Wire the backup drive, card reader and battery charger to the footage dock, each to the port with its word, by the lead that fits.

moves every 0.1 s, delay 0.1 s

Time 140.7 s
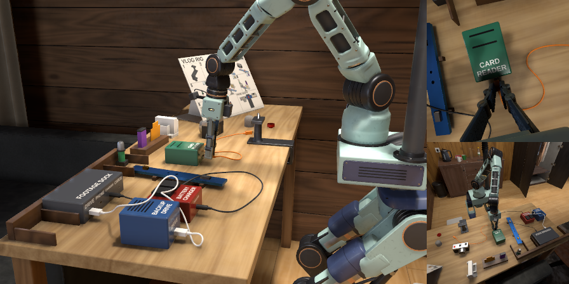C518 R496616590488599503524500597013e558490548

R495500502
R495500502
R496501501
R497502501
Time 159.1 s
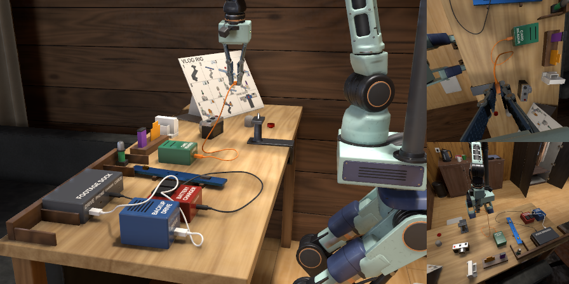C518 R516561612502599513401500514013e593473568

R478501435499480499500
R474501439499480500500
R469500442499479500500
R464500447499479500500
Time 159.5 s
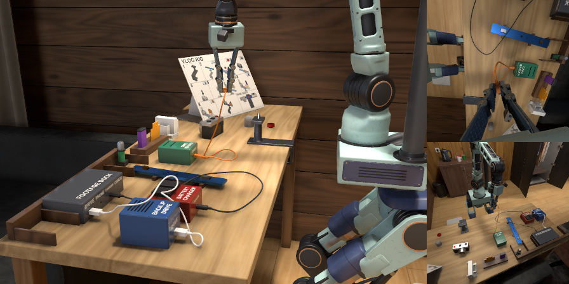C518 R507561584498599513402500483013e593473565

R458501450499479500500
R452501455499480501500
R448501458499479501500
R446504462499479501500e456522479
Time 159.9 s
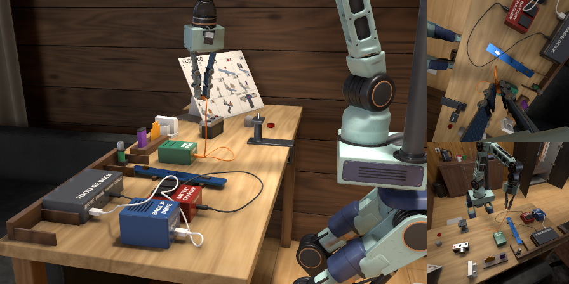C518 R490561561495599511412501453013e579477556

R447508466500479501500
R451518469500479501500
R457528474499479501500
R465540479499479502500
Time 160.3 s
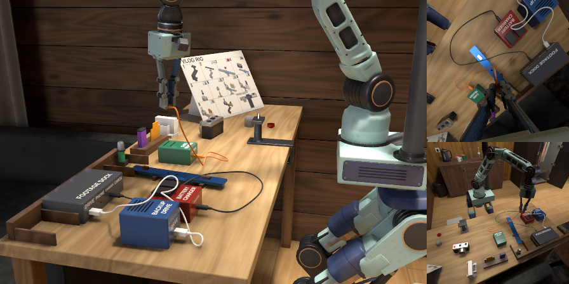C518 R468565544493599509432502427013e559489548

R471549483500480502500
R475558486500480501500
R479563488499480501500
R484561491499484501500
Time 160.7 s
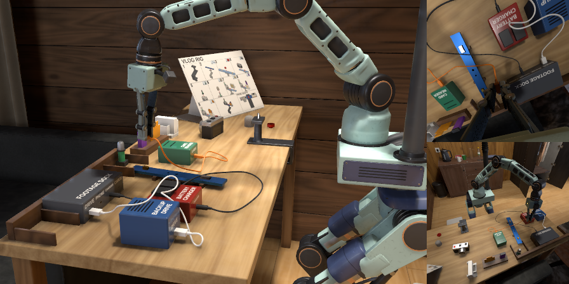C518 R454586535490599506458501409013e546501545

R489554492500489501500
R492539490500494501500
R494524487
R496512488
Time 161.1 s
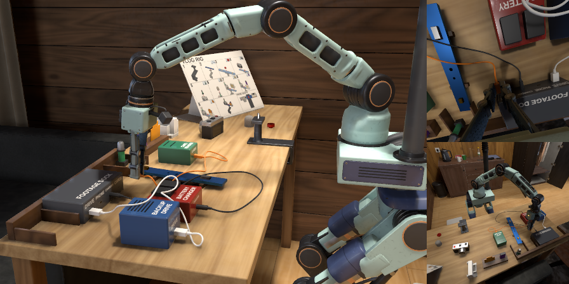C518 R449609530489599503475500403013e538511544

R498508493
R499503497
hold
R500500500
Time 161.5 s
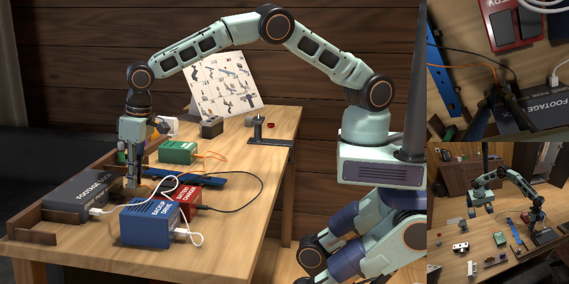C518 R448613527489599503475500403013e537514542

hold
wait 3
R494505503
R490510505
R491508504
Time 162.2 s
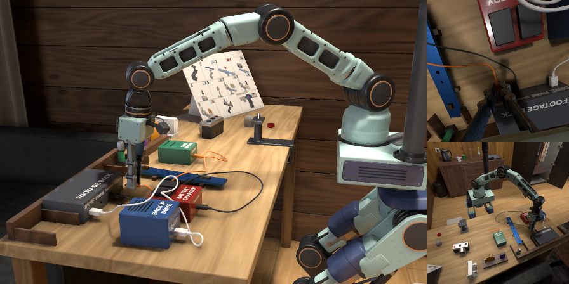C518 R447613527488599503475500403013e536516542

R495501502500500501500
R496499501
R495500501
R495500501
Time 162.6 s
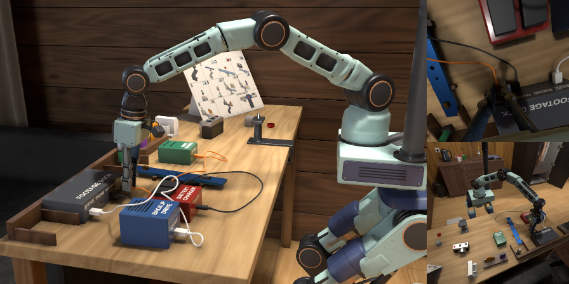C518 R444615528488599503475500403013e534519542

R496500501
R496501501
R497502501
R496503501
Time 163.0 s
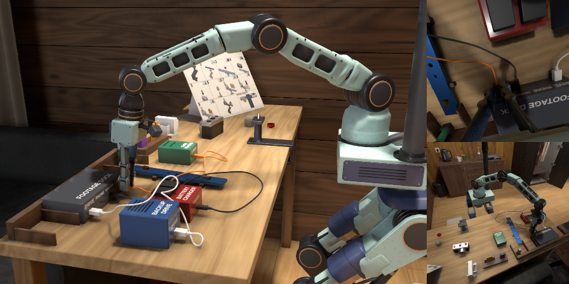C518 R443615528488599503475500403013e533521543

R495504502
R495504502500500499500
R494503502499500498500
R492503502499500497500
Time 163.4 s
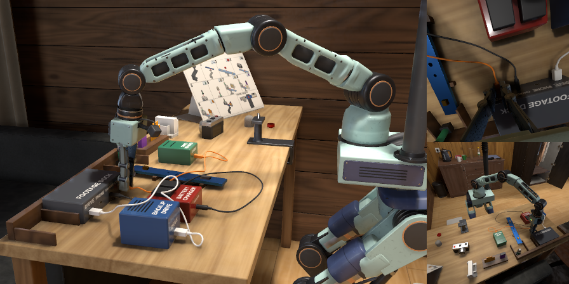C518 R442615528489599503475500403013e532522543

R490504503499500498500
R492504502500500502500
R495504501501500505500
R498504501
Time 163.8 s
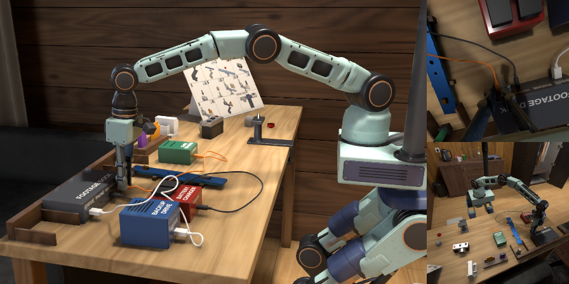C518 R441615529492600502475500403013e530526544

R500503500
R502502500
R503502499501500501500
hold
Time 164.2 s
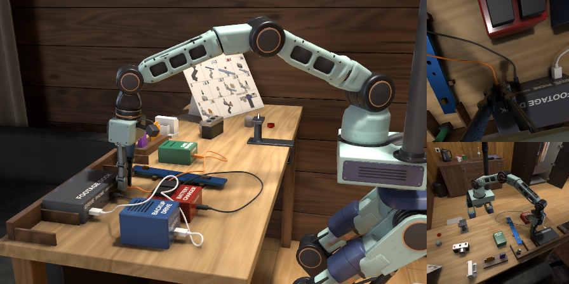C518 R441615529489599502475499403013e532522543

R501501500
hold
hold
hold
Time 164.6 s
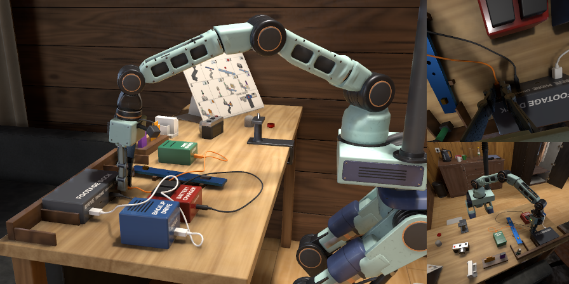C518 R441615529488599503475500403013e532521543

R501501500500500499527
hold
R501501500
hold
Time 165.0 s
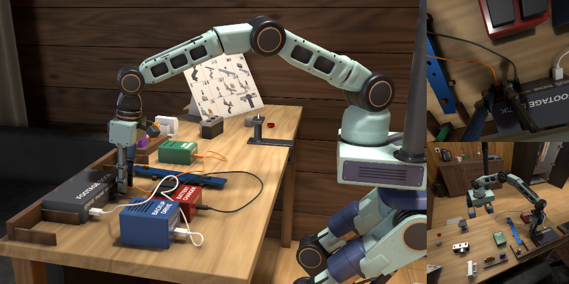C518 R441615529489599503475500403029e532522543

hold
hold
R500497500
R501491499
R502484499
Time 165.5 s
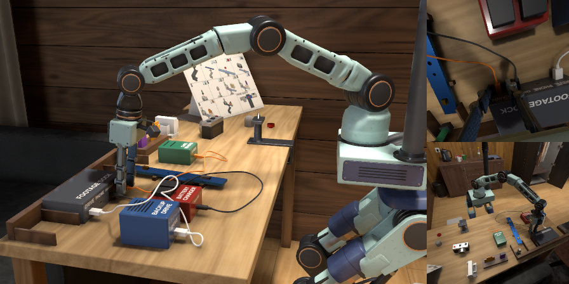C518 R442615529489599503475500403040e532522543

R504478499
R504480499
R502488499
R500495500
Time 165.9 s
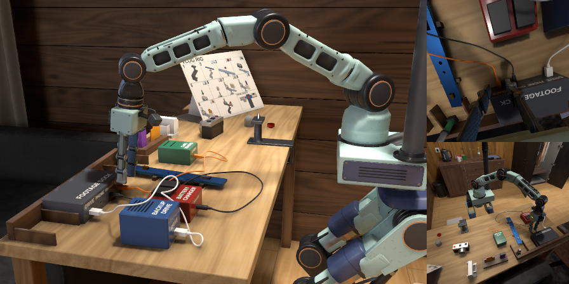C518 R443607528488599503475500403040e535517543

R500498500
hold
hold
R501481500
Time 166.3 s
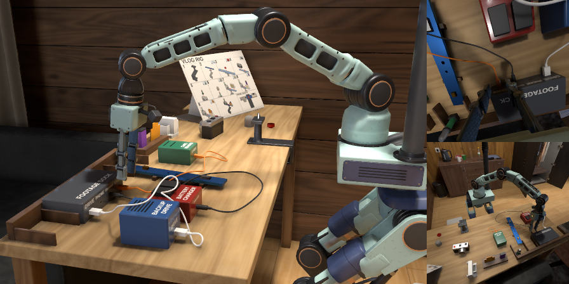C518 R443605528488599503475500403040e535517543

R504462501
R514456503
R524462505
R533465506
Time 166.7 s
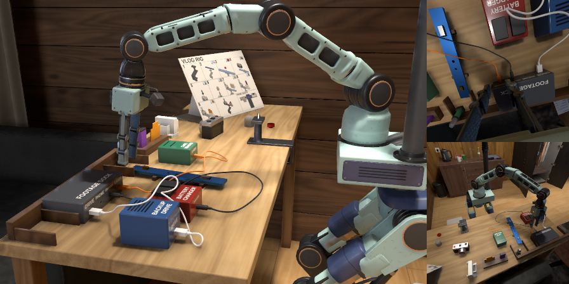C518 R446593529488599503475500403040e539510544

R538466508
R540467508
R537470507
R523482504500500499500
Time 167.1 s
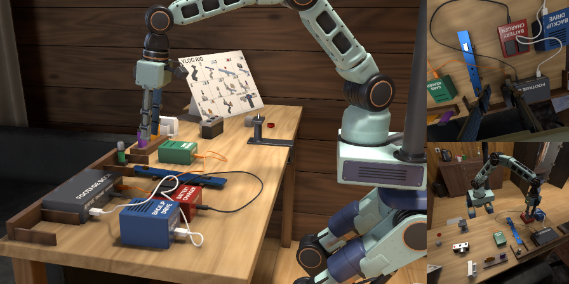C518 R462578532487599503475500403040e555493547

R508495501
R500501500
hold
hold
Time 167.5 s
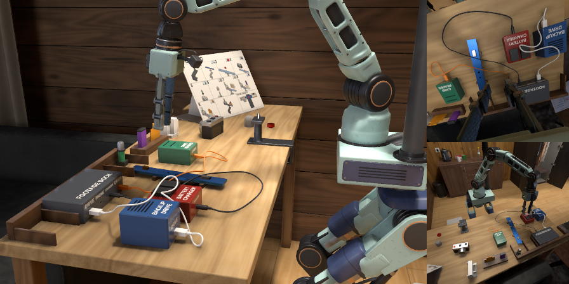C518 R468573533488599503475500403040e560488549

hold
hold
hold
hold
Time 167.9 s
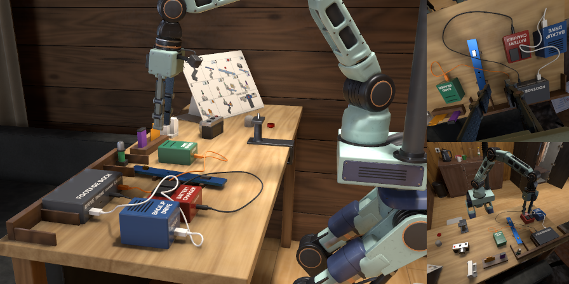C518 R468573533488599503475500403040e560488549

hold
hold
hold
hold
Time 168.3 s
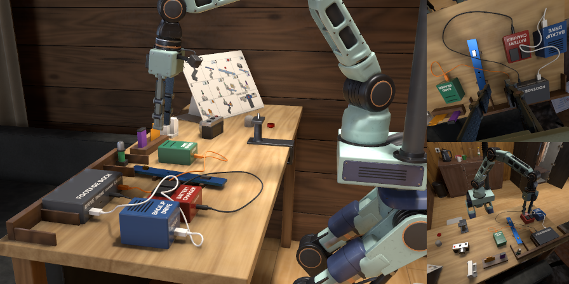C518 R468573533488599503475500403040e560488549

done
